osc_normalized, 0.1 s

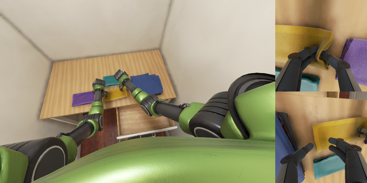R 558 12 903, 0 24 -97, -1 97 24, 40, tips 0 -29 146, 12 28 146, -12 28 146. L 560 234 844, 1 -16 -99, 0 99 -16, 4, tips 0 6 146, 12 -15 147, -12 -15 147. Base. Head -12 64. Camera 95 -13 1772, 43 -9 -90, -21 -98 0

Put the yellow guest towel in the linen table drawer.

[0.002, 0.008, -0.040, -0.015, -0.003, -0.007, 0.38, 0.000, 0.000, 0.000, 0.000, 0.000, 0.000, 0.000, 0.000, 0.000, 0.000, 0.000, 0.000, 0.000, 0.000, 0.000, 1.00, 0.000, 0.000, 0.000, 0.000, 0.000, 0.000, 0.000, 0.000, 0.000, 0.000, 0.000, 0.000, 0.000, 0.000]
